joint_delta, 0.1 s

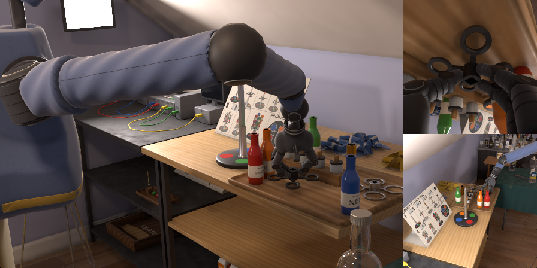R joints 107 44 -119 107 -41 10 -3, 809 -121 65, 18 47 -87, -93 36 0, 21, tips 0 -22 176, 15 20 177, -15 24 178. Torso joints 580. Base. Camera 168 -1652 663, 22 94 -27, 97 -24 -6

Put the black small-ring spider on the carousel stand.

R501500501500497502500485t500510497i500495499m500489497 B500500500
